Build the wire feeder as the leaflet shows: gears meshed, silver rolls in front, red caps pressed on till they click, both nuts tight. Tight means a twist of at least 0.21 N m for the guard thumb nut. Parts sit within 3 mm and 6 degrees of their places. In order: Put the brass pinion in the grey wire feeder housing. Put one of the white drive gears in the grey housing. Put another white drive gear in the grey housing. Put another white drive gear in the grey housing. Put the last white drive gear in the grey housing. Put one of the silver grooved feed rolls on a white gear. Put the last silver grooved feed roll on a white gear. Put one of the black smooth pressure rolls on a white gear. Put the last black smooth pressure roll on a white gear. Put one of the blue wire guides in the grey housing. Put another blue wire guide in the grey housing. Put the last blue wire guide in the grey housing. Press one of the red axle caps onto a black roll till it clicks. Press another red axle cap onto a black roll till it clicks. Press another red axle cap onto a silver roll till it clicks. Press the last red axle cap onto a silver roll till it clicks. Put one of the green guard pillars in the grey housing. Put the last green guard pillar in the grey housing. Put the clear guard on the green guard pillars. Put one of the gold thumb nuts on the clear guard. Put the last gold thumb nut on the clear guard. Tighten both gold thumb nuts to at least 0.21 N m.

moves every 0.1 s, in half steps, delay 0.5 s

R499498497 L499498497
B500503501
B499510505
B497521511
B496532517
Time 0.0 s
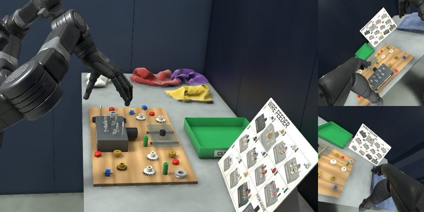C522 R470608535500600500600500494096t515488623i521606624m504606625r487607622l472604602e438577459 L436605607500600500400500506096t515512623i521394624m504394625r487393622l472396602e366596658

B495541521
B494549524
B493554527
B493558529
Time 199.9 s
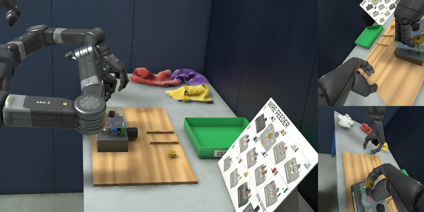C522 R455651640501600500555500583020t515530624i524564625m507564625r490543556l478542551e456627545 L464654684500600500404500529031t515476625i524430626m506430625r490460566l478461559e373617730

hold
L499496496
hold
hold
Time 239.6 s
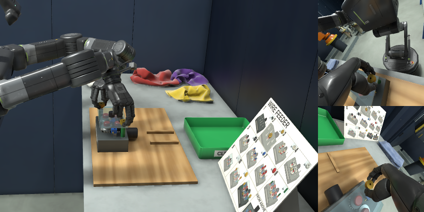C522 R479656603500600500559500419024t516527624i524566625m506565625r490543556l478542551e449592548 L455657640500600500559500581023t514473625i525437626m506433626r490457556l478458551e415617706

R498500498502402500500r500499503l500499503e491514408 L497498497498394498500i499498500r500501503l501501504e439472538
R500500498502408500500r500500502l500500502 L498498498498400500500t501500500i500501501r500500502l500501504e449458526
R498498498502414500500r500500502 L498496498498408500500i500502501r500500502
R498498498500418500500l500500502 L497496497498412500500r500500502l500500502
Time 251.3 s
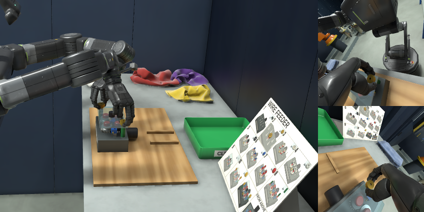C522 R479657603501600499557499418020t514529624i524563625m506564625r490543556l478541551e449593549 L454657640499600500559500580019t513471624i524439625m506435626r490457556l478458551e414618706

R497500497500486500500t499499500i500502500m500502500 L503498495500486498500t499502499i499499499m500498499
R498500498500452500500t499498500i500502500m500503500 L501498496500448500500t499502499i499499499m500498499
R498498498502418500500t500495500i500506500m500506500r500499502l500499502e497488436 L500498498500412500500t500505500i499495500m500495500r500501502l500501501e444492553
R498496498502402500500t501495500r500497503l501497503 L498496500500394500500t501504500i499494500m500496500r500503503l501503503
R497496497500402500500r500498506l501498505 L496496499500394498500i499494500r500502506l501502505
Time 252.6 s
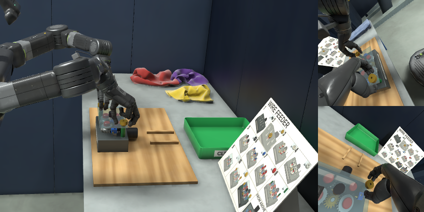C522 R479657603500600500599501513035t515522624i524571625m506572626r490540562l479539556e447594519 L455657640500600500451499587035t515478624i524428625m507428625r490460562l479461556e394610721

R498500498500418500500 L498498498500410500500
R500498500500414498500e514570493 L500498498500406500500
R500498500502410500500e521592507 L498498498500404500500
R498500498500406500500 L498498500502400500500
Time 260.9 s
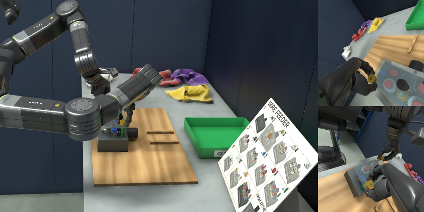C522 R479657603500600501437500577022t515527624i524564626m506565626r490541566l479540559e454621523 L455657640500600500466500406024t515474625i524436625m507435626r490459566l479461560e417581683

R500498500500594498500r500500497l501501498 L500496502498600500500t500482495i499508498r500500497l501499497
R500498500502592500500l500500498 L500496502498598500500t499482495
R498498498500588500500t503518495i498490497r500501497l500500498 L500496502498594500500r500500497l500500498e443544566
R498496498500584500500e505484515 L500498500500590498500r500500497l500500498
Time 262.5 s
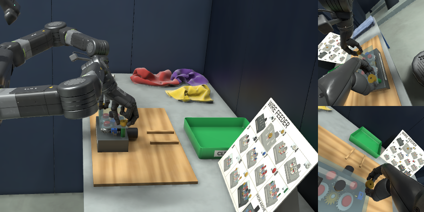C522 R479657603500600501599500489020t514529624i524563626m506565625r490543556l478542551e452602528 L455657640500600501475499597019t517471624i524437625m505436625r490458557l478459551e400615718

hold
L499496496502502500500
hold
R498498498500500500500
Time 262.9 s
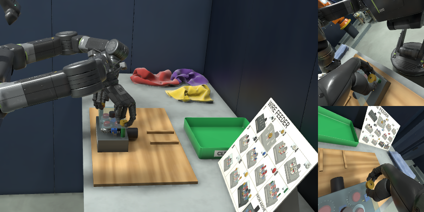C522 R479657604500600501570500428019t512530624i525562625m507566625r489543556l478542551e450594546 L455657640501600500548499588019t517470624i524436625m505436625r490458556l478459551e413617707

hold
Lt495483494
hold
R498498498500500500500
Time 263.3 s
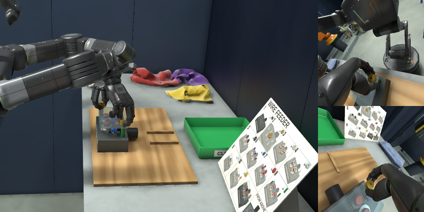C522 R479657603500600500560500420019t514529624i525563625m507565625r489543556l478542551e449593547 L455657640500600500559500581020t516471624i524437625m507436626r490457556l478459551e415618706

hold
hold
Rt507519494i497490497m499492497
hold
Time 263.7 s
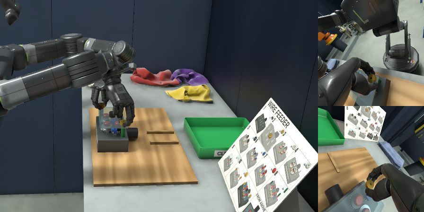C522 R479657603501600500559499420019t514529624i525563625m507565625r489543556l478542551e449593548 L455657640500600500559500581020t516471624i524437625m507436626r490457556l478459551e415618706

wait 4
Rt505511497i499494498m500495498 Lt497490497i499505498m500506498
R497498495502500502500t501502500i500499500m500499500 L500496498t499498500i500501500m500501500
Rt500499500i500501500m500501500 Lt500501500i500499500m500499500
R497498495502492500500t500499500i500502500m500502500 L502496498500492500500t500501500i500499500m500499500
R499498496500456500500t500499500i499502500m500503500 L500498498500460500500t500502500i500498500m500498500
R498498498500418500500t500498500i500502500m500503500 L498498498500424500500t500503500i500498500m500498500
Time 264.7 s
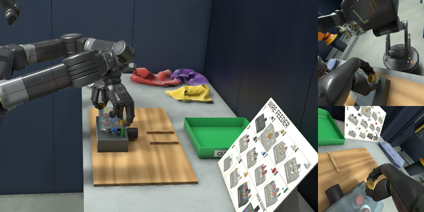C522 R479657603501600499560499420020t514529624i524563625m506565625r489543556l478542551e449593548 L455657640500600500559500581020t516471624i524437625m507436626r490457556l478459551e415618706

R498498498500396500500t500495500i500506500m500505500r500498502l500499502e494492413 L498498498500404500500t500505500i499495500m500493500r500501502l500501502e439490555
R498498498502390500500m500503500r500499504l501497503 L498498498500400500500t499504500i499495499m500493499r500501504l500501503
R498498498502388500500t501497500r501497505l501498505e490512396 L498498498500398500500i500497500r500503505l501503504
R498498498502390498500t501500500r500499506l500499503 L498498498498398500500m499499500r500501506l501501505
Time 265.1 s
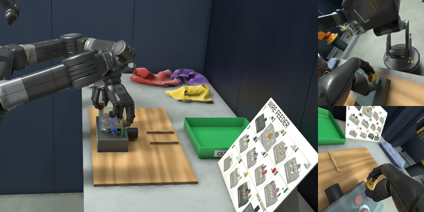C522 R479657603500600500568500427025t514526625i524565626m506567625r489543556l478542551e450593545 L456657640500600500551500586024t516473624i524434626m507434626r490457556l478459551e413618707

R498496498502396498500l500500502e485526407 L498496498498404500500m499501500r500500504e453470527
R498498498502400498500r500501503l500500502 L496496499498408500500m500502500r500499503l500500503
R498498498502404500500r500500502 L497496497500414500500r500500502
R498498498502408500500r500500502l501500502 L498498498500418500500r500500502l500500502
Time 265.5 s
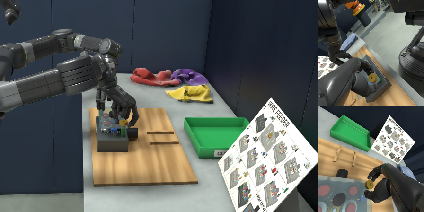C522 R479657603499600500600501493034t514522625i524571626m506571625r490541559l479539554e449593526 L456657640500600501484499599035t515477625i523429625m507427625r490459560l478460554e400615718

R500496500502412498500r500500502l501500502e495536466 L500498498500420500500e515468485
R500498500502414498500 L498498498500420500500r500500501
R500496500502416500500e513564497 L498498498500422498500
R500498498502432500500e516572503 L498498498500438498500
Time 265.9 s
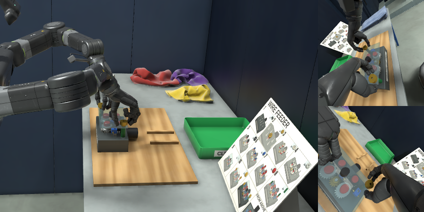C522 R479657602500600499581501559034t515522625i524571626m506571625r490540564l478539557e446599510 L455657640500600500428500569034t515478625i524429626m506428625r490459564l479461558e393609721

R500498500502464500500 L500498500500466500500
L498496500
hold
R496498499
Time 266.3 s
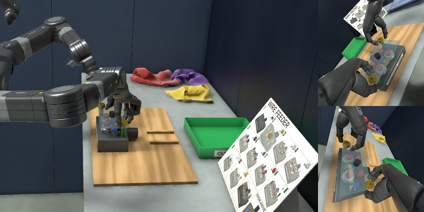C522 R479657603500600499533501594033t515522625i524571626m506571625r490540566l479539559e447608506 L455657639500600500402500521034t515478625i524429626m507428625r490459566l478461560e398604717

hold
hold
L498500500
L498500502
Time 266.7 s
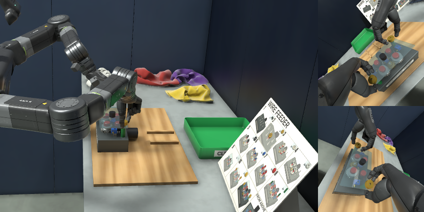C522 R479657603500600500517500598033t515522625i524571626m506571625r490540566l479539559e448614507 L456657639500600500400500506034t515478625i524429626m507428625r490459566l478461560e401602714

hold
hold
hold
Rt500506500i500494500m500496501 Lt500495500i500506500m500505500
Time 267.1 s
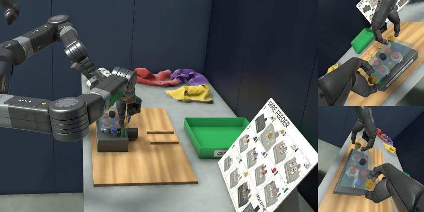C522 R479657602500600500518500598033t515522625i524571626m506571625r490540566l479539559e448614506 L456657639500600500400500506034t515478625i524429626m507428625r490459566l478461560e401602714

R500498500
Rt500506500i500494500m500495500 Lt500495500i500506500m500505500
Rt500505500i500494500m500494500 Lt500500499i500506500m500505500
Rt500500499i500498500m500494500 L498496500500502500500t500501500i500506500m500505500
R498498500500504500500t500502499i499497499m500499499 L498496500500506500500i500506500m500505500
R498498500500522500500t501512497i499494498m500496498r500500499l500500499 L498498500500520500500i499501499m500505500
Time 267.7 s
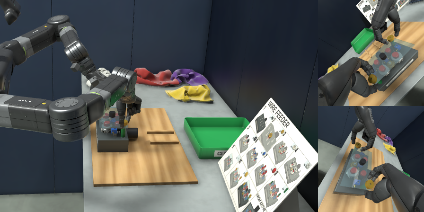C522 R479657602500600500518500598028t515525625i524568626m506569626r490540566l479539559e448614506 L456657640500600500400500506029t515476625i524432626m507431625r490459566l478461560e400602715

R497498497500538500500t502521494i498490497m500493496r500500497l500500497 L496498499500538500500t500494499i499505498m500502499
R498498500500548498500t502523493i498489497m500491496l501500497 L496498499500548498500t501484496i498509497m499506497r500500498l500500498
R498498500500546498500t503517495i498490497m500493497r500500497 L496498499500546498500t502476493i498514496m499509495r500500497l501500497
R500496500500530500500t505518495m500492497r500500497l501501498 L497498497500530500500t501476492i497515495m499510495
